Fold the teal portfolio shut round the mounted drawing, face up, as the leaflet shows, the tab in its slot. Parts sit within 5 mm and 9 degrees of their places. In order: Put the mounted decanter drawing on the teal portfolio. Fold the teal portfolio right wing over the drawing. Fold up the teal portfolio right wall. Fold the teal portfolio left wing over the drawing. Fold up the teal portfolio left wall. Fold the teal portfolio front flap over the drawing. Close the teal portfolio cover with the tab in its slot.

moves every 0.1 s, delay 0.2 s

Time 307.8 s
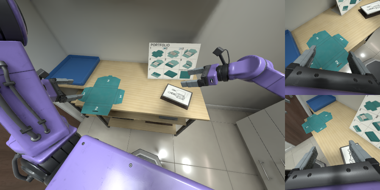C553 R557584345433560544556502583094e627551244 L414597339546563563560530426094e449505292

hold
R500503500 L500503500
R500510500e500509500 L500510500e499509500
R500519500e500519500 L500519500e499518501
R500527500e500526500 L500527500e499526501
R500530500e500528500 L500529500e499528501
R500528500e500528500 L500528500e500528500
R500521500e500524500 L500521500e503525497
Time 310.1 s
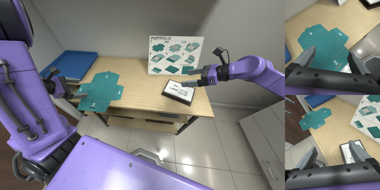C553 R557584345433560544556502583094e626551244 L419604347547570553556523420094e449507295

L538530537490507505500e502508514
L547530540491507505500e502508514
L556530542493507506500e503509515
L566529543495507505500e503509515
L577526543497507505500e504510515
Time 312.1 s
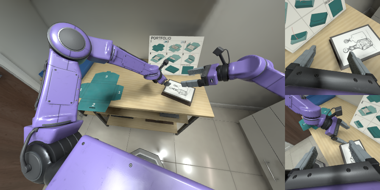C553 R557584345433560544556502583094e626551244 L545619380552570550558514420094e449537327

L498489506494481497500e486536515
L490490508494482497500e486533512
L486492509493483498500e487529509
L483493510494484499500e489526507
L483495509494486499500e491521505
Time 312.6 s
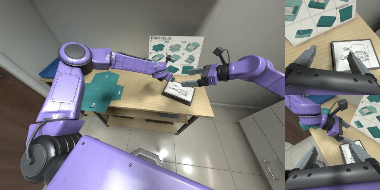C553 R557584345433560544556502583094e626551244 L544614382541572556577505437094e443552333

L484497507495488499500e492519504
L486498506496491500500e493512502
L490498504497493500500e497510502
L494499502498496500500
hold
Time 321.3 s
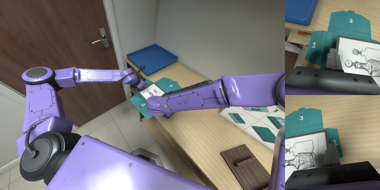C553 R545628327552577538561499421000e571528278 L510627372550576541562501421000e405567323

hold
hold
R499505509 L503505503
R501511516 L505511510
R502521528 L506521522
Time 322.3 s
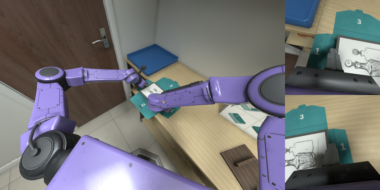C553 R547639339552577538561499420000e569538284 L512638384550577540562501421000e412571328

R498511505 L503512499
R498508503 L502508497
L503505497
hold
hold
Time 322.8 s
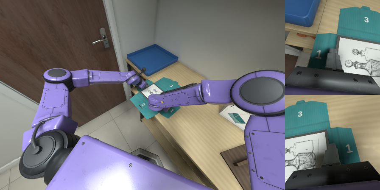C553 R547643341552576539561499420000e568542287 L512643386550576541562501421000e414573329

R502503499 L506502494
R506503496 L510502490
R513503489500500501500 L518502484
R519503483 L524502478
R524503479 L529502474
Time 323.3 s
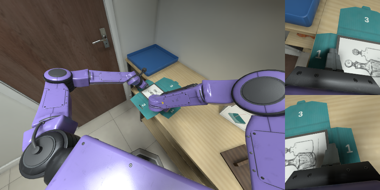C553 R549643340552576539561500421000e570541286 L514643385550576541562502422000e415573330

R526503478e516489491 L530502472
R526503478 L530502472498502499500
R526503477 L530502471
R526503477 L531502471
R527503477500501501500 L531502472
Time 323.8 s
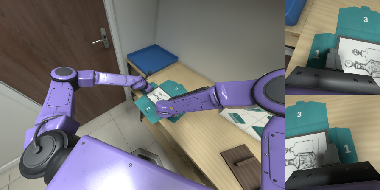C553 R558643330552576539561500421000e576536282 L524643376550576541562502421000e421573332

R526503478 L530502472
R525503479 L529502473
R520503483 L525502477
R516503487 L520502481498502500500
R509503493 L513502487
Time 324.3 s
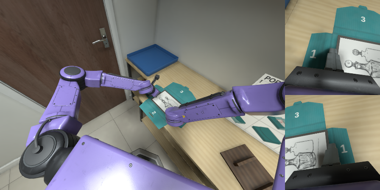C553 R568643321552576539560500420000e584533278 L535643366550576541561501421000e428574334

L508502491
R502503500
hold
hold
R500502502 L504501495
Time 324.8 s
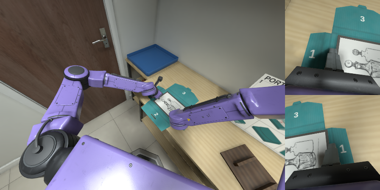C553 R571643318552576539560500420000e585532277 L537643364550576540561502421000e431574335

R500500502500500500500 L503499496
R498498504 L502497498499502499500
R496497506 L500495501
R494496510 L497495504
R492497512501499501500 L495497506499500499500
R493499511 L495500504
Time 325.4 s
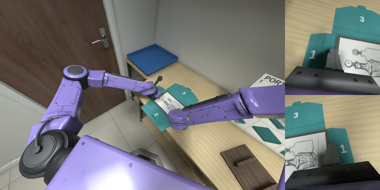C553 R570643319552576538559499419000e584532277 L536642365551576540560501420000e429573334

R495502509 L497502502
L500503499
R497502504 L501502498
R498501502 L501501498
R499500501e498498500 L500500499
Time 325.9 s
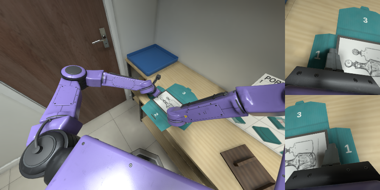C553 R569643322552577538559499420000e583533278 L534643367551577540561501421000e428573334

R500500499 L499500501
R502500498 L498500502
R503500497 L498500503
R503500496 L498500503
hold
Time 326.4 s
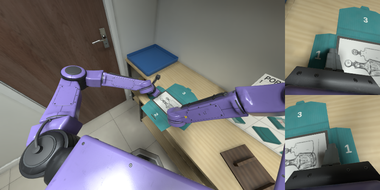C553 R569643321552576539560500420000e583532278 L534643368551576539560500420000e427574334

L499500501
hold
hold
hold
R504499500499500501500 L497498498e496502499
R509497500 L493498496e492501498
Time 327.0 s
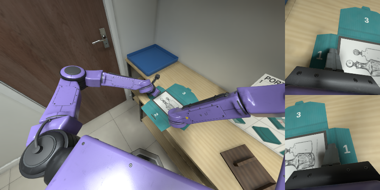C553 R569643321551577539560500420000e584532277 L533643368551576539560500420000e427574334

R518495497498499503500 L488498494e487501496
R525494491497499504500 L487499493e487500496
R532496479 L490502494e491501497
R535498468 L494506496e494502498
R530499466 L498507499e500503500
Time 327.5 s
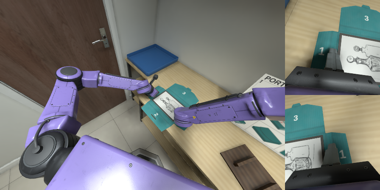C553 R577642318548580537561500420000e592530271 L530643366551576539560500420000e423574333

R523500471 L499506500e501503500
R513501482 Le501505500
hold
hold
hold
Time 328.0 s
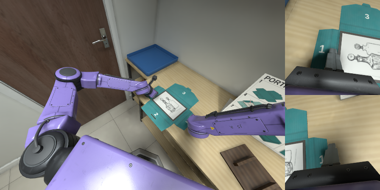C553 R586642308548580537561500421000e598527264 L529643366552576539560500420000e422575333

hold
hold
hold
R501500502
hold
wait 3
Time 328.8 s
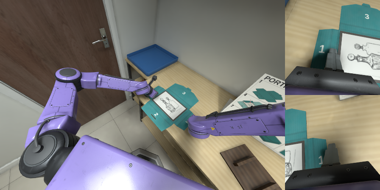C553 R586641308548580537561500421000e598527264 L529643366552576539560500420000e422575333

R499504503
R497507504
R497509505
R498508503
R498505503 L499505500499499501500
R498502503
R497502505
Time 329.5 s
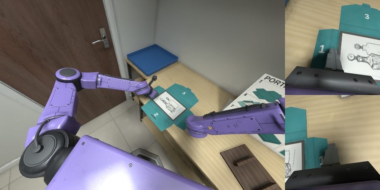C553 R585644309548580537561500420000e597529267 L529643366552576539560500420000e422575333

R496502506
hold
R497501505
R498499504
R499497504
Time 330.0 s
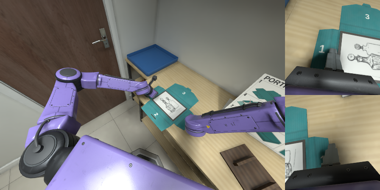C553 R584644310548580536560500420000e597529268 L529643366552576540561500421000e422575333

R499494504
R499493503
R500494500
R501497498
R502503497
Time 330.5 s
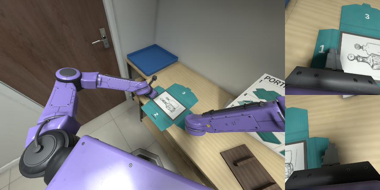C553 R584642311548580536560500420000e597528266 L529643366551576540561501421000e422575333

R502508497
R501509499
R500506501
R498503503
R497501505
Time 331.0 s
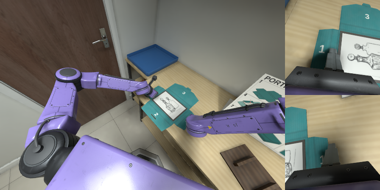C553 R585644310548580537561500421000e597529267 L529643366551576540561500421000e422575333

R496499506
R496496506
R498492505
R497489505e497492494
R496489505
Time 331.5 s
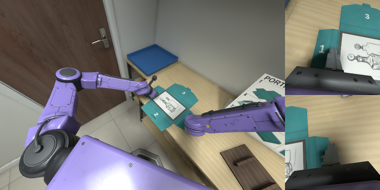C553 R584643311548580536560499420000e597529267 L529643366551576540561501421000e422575333

R496489506
R496489506
R495489508
R494490509
R492491511
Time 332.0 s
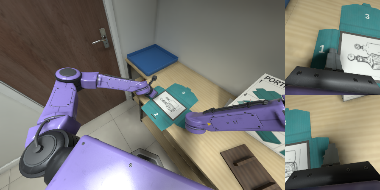C553 R583639312548580536560499420000e596526265 L529643367551576540561501421000e422575333

R491493513
R489496515
R489500516
R488505517
R487506518
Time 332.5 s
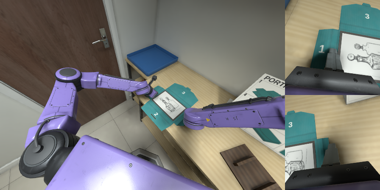C553 R581635315548580536560499420000e594525266 L529643367551576540561501421000e422575333

R486506519
R485507520
R485509520
R489513516
R493514510
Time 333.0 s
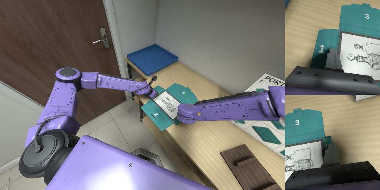C553 R575637323548580536560500420000e590529272 L529643366551576540561501421000e422575333

R496511505
R499505501
R505496494
R511490487e508487486
R516493481
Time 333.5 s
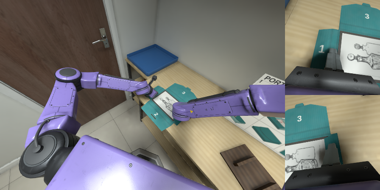C553 R573641326548580537561500420000e589532275 L529643366551576540561501421000e422575333

R517500479
R515508482
R511512487
R506513494
R502512498
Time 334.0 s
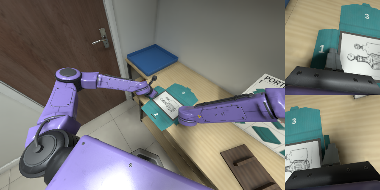C553 R578641318548580537561500421000e593529270 L529643366551576540561501421000e422575333

R500508501
hold
hold
hold
R498501505
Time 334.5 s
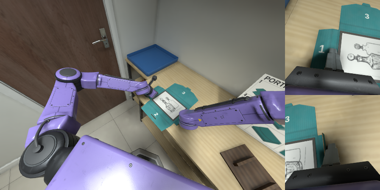C553 R579644317548580537561500421000e593531272 L529644366551576540561501421000e422575333

R495501508500499500500
R494501510
R494501509
R496499507
R498498505
R498496504
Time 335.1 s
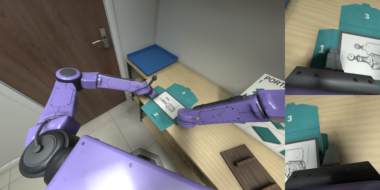C553 R578644320548580537561500421000e592532273 L529643366551576540561501421000e422575333

R497494504
R496493505
R496493506
R495493507
R494494508
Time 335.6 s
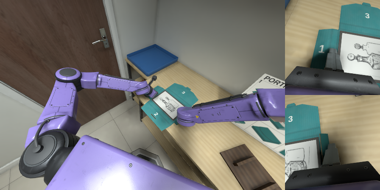C553 R577642320548580536561499421000e591531273 L529643367551576540561501421000e422575333

R493494509
R492495510
R491497511
R490499512
R490502513
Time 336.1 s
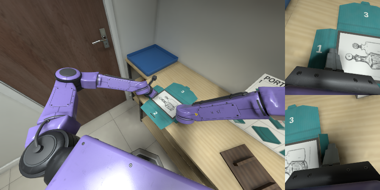C553 R576640322549580536561499421000e590530273 L528643367551576540561501421000e422575333

R490503513
R493505510
R495508508
R498507505
R499504503
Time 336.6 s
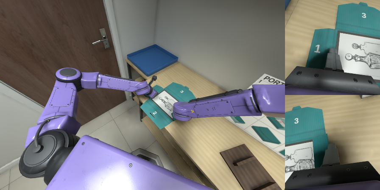C553 R573641326548579537561499421000e589532275 L529643367551576540561501421000e422575333

hold
R499502501
hold
hold
R500501501
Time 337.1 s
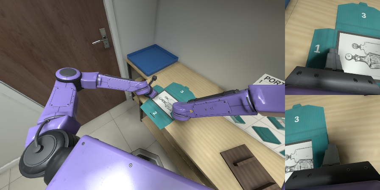C553 R572642326548580537561500421000e589532276 L529643366551576540561501421000e422575333

hold
L501504500
L500501501
L496497505
L490493512
L482491523500499500500
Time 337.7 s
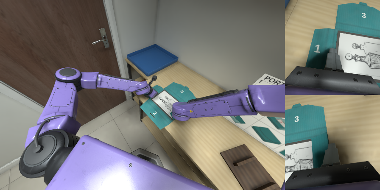C553 R572642326548580537561500421000e589532275 L529643366551576540561500421000e422575333

L474493532
L472497535
L475500531
L483500522
L491500512
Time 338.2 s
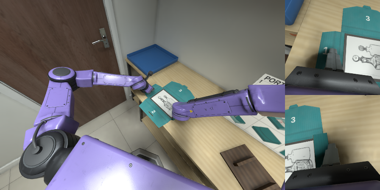C553 R572642326548580537561500421000e589532275 L520641377551577540562500421000e416573330

hold
hold
hold
hold
L503500495
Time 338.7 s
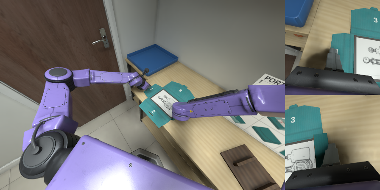C553 R572642326548580537561500421000e589532275 L517641381551577540562500421000e415572330

L508500489
L514501481500499500500
L517502476
L516504477
L512507483500499500500
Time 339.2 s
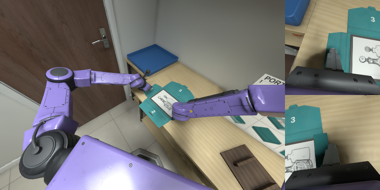C553 R572642326548580537561500421000e589533275 L520641376550577540562500422000e417573330

R501498501500499500500 L506510491
R501496501500498500500e498496497 L503512496
R501495502 L501510499
R500495502 L501511499
R499496504
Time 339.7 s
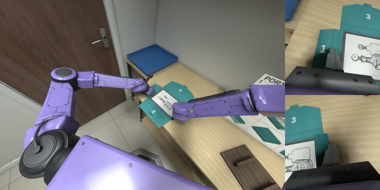C553 R573641327547580538563500422000e589531275 L524643372550576542563501422000e419574332

R497497507
R496498508 L500511499
R495498509
R495500509
R495501509
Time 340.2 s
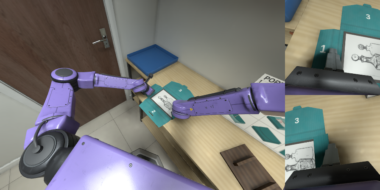C553 R571639329547580538563500422000e588531275 L523643373550575542563501422000e419574332

R495503509
R496504508
hold
hold
hold
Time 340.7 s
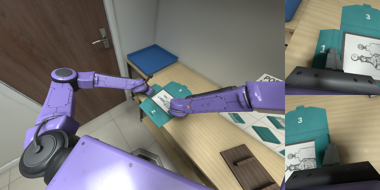C553 R569639331547580538563500422000e586532277 L523643373550575542563501422000e419574332

hold
hold
R499503503
R498505505
R498507505
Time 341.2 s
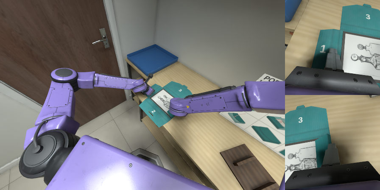C553 R569639331547580538563500422000e586532277 L523643373551575542563501422000e419574332

R498508505
R499508504
R500507503
hold
hold
